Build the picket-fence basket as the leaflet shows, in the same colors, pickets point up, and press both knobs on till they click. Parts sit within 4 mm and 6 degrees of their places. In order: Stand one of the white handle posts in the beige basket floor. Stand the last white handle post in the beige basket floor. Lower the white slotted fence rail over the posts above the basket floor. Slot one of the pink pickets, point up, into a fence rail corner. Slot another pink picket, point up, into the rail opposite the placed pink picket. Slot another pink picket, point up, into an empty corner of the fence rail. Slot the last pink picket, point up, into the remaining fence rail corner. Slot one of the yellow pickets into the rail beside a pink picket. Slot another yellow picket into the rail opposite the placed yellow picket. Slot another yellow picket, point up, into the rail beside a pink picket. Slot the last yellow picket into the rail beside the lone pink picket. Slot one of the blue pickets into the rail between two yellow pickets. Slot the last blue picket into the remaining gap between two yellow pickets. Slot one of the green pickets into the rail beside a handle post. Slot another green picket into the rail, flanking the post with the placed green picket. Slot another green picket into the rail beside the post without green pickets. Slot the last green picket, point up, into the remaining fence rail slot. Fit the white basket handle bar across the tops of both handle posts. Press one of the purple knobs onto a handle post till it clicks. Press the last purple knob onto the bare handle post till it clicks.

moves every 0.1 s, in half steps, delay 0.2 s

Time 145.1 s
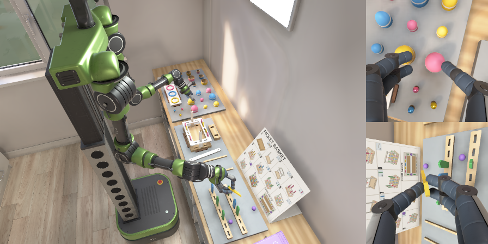C545 R538765399558580485421551466001t500489645i512507647m488508646e411731434 L496790599539587529541512409043t500531645i512470646m488471646e403732541

R499534631516508483500
R495534632514510491500
R493530633513510499500
R487526630511510504500
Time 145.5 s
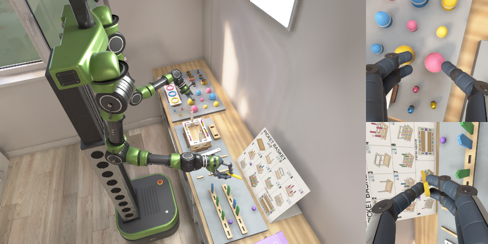C545 R539771425572569490431568475001t500489645i512507647m488508646e402730427 L496790599539587529541513409043t500531645i512470646m488471646e404732541

R481522629510510512500
R471522629508512520500
R460516631508512528500
R444510631507512536500
